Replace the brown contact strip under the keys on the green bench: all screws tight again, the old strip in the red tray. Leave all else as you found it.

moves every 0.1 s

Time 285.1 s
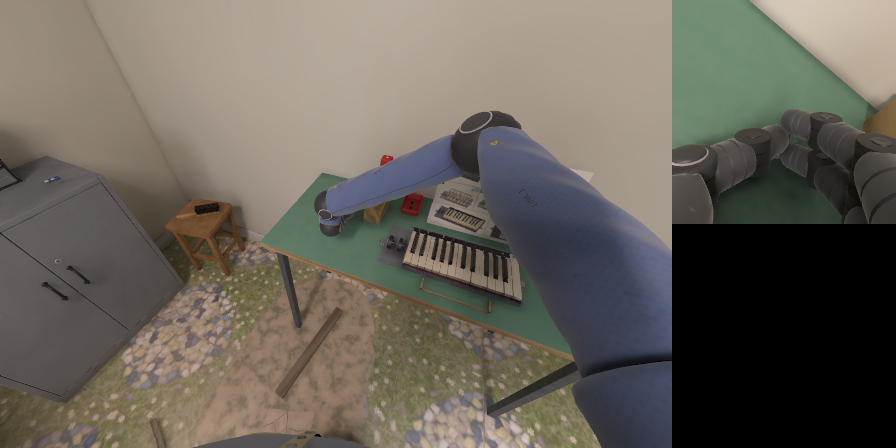C543 R508670459521542588588453501000t500492676i515507677m485508678e570555365

hold
hold
R499500500
R499498500
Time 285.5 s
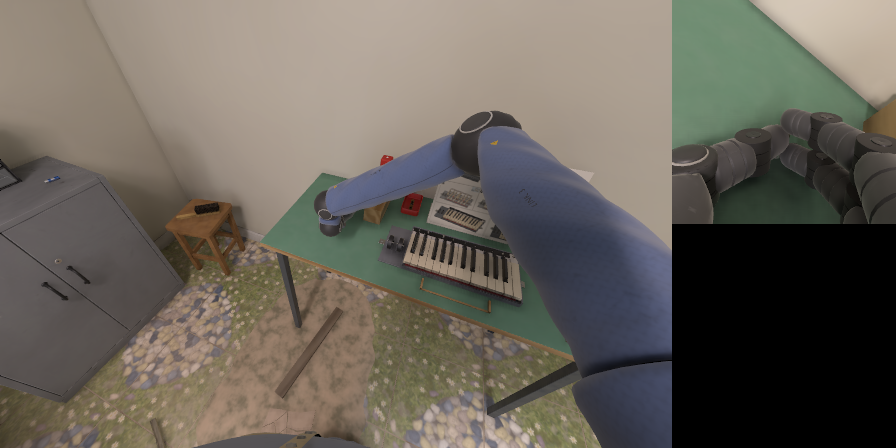C543 R508670459521542588588453501000t500492676i515507677m485507678e570555365

R499497500
R499497500t500501500i500499500m500498499
hold
hold
hold
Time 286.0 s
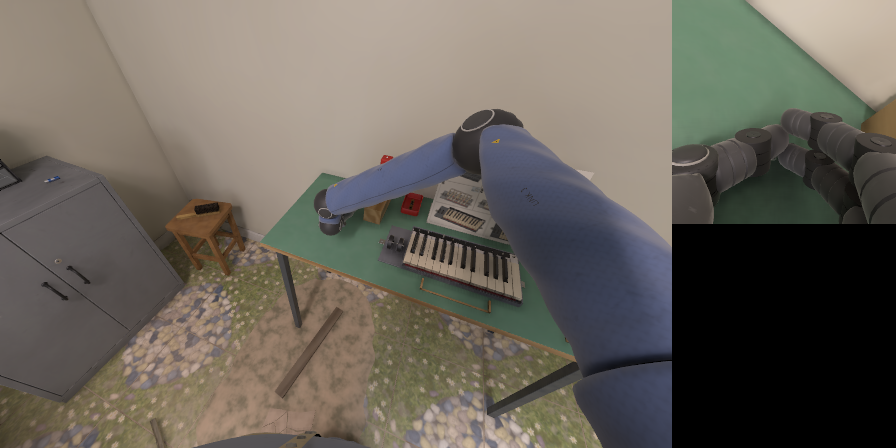C543 R508669459521542588588453501000t500492676i515507678m485506678e570554365

R497492499498503502500i500498499m500498499
R495485499495506505500t500502499
R494486500492509508500m500497499
R494491501490512509500
